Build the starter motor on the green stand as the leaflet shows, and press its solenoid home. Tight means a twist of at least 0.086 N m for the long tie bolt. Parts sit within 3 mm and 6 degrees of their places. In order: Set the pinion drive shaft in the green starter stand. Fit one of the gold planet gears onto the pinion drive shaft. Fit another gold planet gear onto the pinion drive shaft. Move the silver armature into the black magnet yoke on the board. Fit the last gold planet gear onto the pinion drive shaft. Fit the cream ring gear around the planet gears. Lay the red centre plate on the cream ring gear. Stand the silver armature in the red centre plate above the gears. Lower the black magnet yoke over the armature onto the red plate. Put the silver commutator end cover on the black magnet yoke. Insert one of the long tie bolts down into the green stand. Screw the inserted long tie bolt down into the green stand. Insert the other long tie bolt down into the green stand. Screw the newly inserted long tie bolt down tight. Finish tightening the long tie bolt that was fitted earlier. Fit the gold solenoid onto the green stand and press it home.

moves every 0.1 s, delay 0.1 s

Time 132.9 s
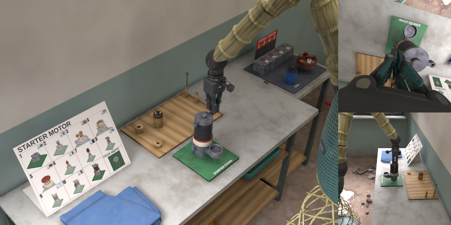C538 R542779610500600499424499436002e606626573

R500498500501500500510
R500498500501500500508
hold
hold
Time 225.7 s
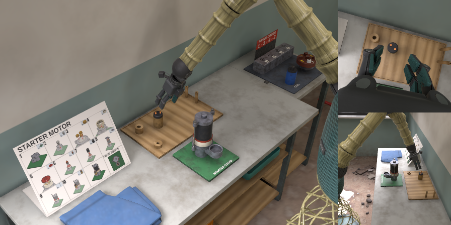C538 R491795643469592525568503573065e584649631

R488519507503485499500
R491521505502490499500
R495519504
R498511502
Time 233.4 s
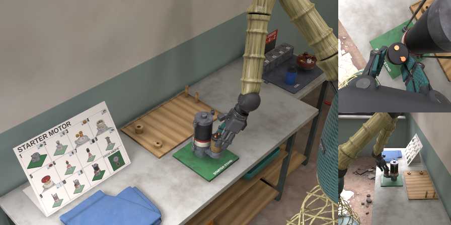C538 R550804586460592502504499600047e593649645

R500503500
R500503500
R501504499
R501504499
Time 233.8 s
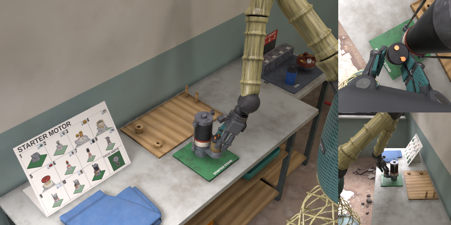C538 R550807586460592502504499600047e591652646

R501503500
R501503500
R501505500
R500508500
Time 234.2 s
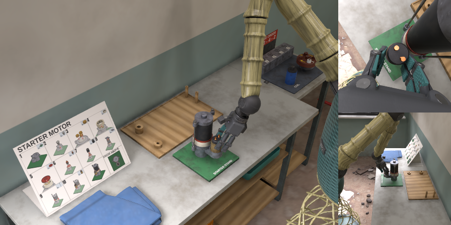C538 R550807586459591502504499600047e590654648

R500510499500500499500
R500512500
R500514500
R500515500
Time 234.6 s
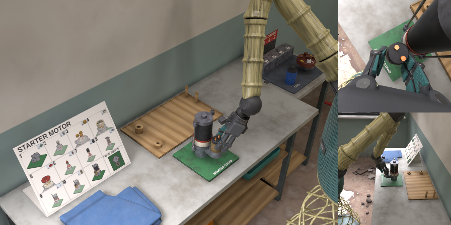C538 R550808586456590502504499600047e589655649

R500499500500500500500
hold
hold
hold
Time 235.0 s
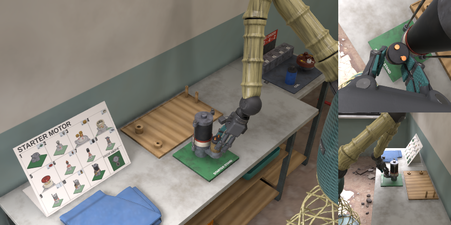C538 R550808586457590502504499600047e589655649

hold
hold
R499497500
R499496500
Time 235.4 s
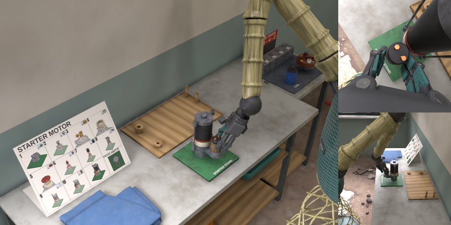C538 R550808586457590502504499600047e589655649

R500495500
hold
hold
R501498500500500500500
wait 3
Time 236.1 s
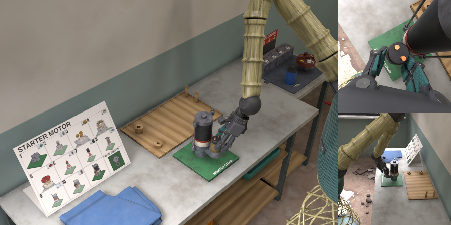C538 R550808586457590502504499600047e589655649

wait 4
R500500500500500500511
hold
hold
hold
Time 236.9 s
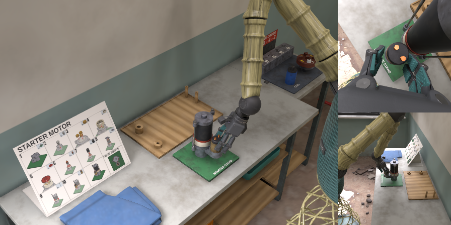C538 R550808586457590502504499600058e589655649

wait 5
R500500499500500501500
hold
hold
hold
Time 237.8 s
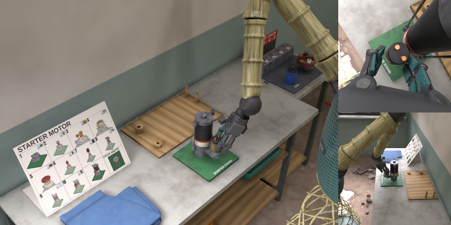C538 R550808586457590502504500600058e589655649

R500491499
R500481500
R500471500
R500464499501500500503
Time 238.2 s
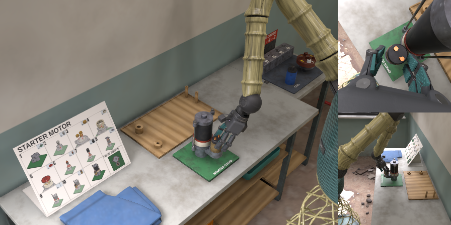C538 R550803586457590502504500600058e596647646

R500458499e542456476
R500455499e549456473
R500456500e550459469
R500461500e546464468
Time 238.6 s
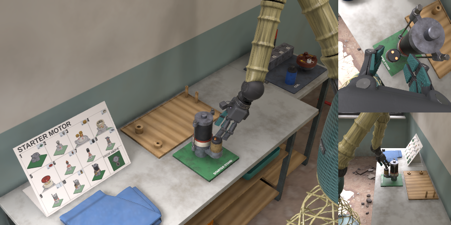C538 R550784586457590503504499600061e616629635

R499470499e535474474
R499480500e523484483
R499491501e511493492
Re503498497
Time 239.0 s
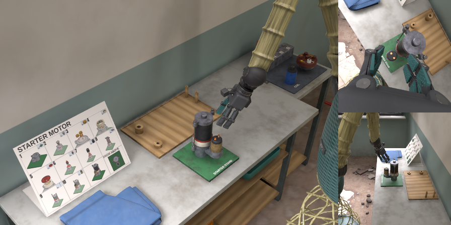C538 R550772586457590503504499600061e628621628

hold
hold
hold
hold
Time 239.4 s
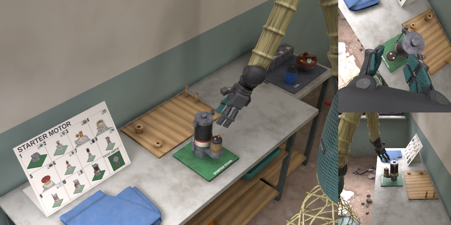C538 R550772586457590503504499600061e628621627

hold
hold
hold
hold
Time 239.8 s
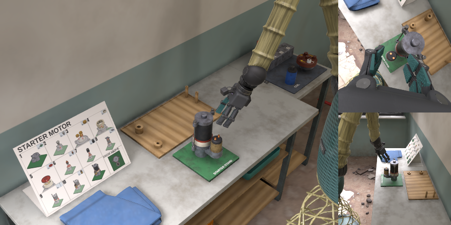C538 R550772586457590503504499600061e628621627

hold
hold
hold
hold
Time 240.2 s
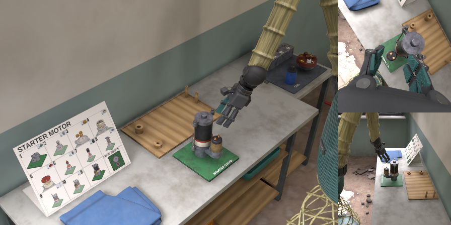C538 R550772586457590503504499600061e628621627

done
